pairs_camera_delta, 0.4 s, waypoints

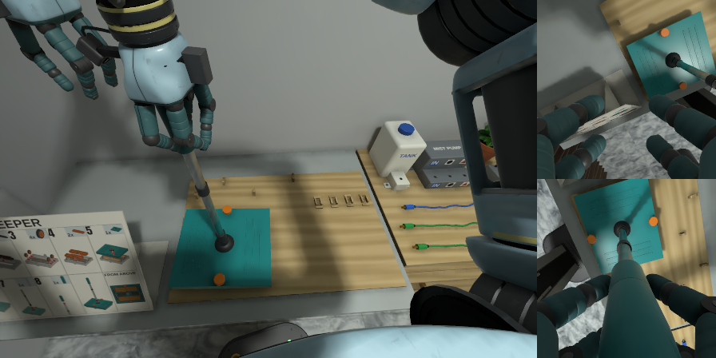R -110 -59 320, 2 58 81, 24 -79 56, 21, tips 19 -17 129, 19 20 131, -19 4 131, -19 -4 130. L -274 -150 339, 0 61 79, 92 32 -25, 34, tips 19 25 131, 19 -25 131, -19 -25 131, -19 25 131. Base. Camera 686, 0 -61 -79

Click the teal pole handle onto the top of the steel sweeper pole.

R: position x=+0 y=+3 z=+3 rotation rx=+0.0 ry=+0.1 rz=-0.1 grip=-15 thumb thumb_x=+0 thumb_y=+29 thumb_z=-16 index index_x=+0 index_y=-47 index_z=-33 middle middle_x=+0 middle_y=-42 middle_z=-40 ring ring_x=+0 ring_y=+42 ring_z=-40 | L: position x=+0 y=+0 z=+0 thumb thumb_x=+0 thumb_y=+1 thumb_z=+0 index index_x=+0 index_y=+0 index_z=+0 middle middle_x=+0 middle_y=+1 middle_z=+0 ring ring_x=+0 ring_y=-1 ring_z=-1 | base forward=+0 left=+0 turn_left=+0.0
